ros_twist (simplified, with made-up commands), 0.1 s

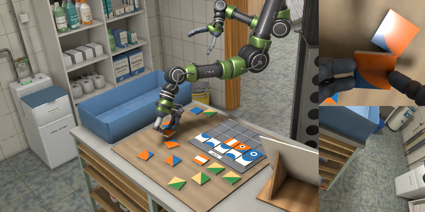R 446 -162 196, 73 46 -50, 68 -45 58, 126, tips 0 -75 146, 12 74 147, -12 74 147. L 542 491 45, 1 1 -100, 54 84 2, 36, tips 0 27 130, 12 -26 131, -12 -26 131. Base. Camera 306 1659 815, 19 -86 -48, -98 -16 -10

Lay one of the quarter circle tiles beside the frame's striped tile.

right_twist: {linear: {x: 0.000, y: 0.000, z: 0.000}, angular: {x: 0.00, y: 0.00, z: 0.00}}
right_gripper: {position: 0.126}
right_thumb: {thumb_x: 0.000, thumb_y: 0.000, thumb_z: 0.000}
right_index: {index_x: 0.000, index_y: 0.000, index_z: 0.000}
right_middle: {middle_x: 0.000, middle_y: 0.000, middle_z: 0.000}
left_twist: {linear: {x: -0.230, y: 0.008, z: 0.026}, angular: {x: 0.00, y: -0.02, z: 1.51}}
left_gripper: {position: 0.021}
left_thumb: {thumb_x: 0.000, thumb_y: 0.000, thumb_z: 0.000}
left_index: {index_x: 0.000, index_y: 0.000, index_z: 0.000}
left_middle: {middle_x: 0.000, middle_y: 0.000, middle_z: 0.000}
cmd_vel: {linear: {x: 0.000, y: 0.000}, angular: {z: 0.00}}
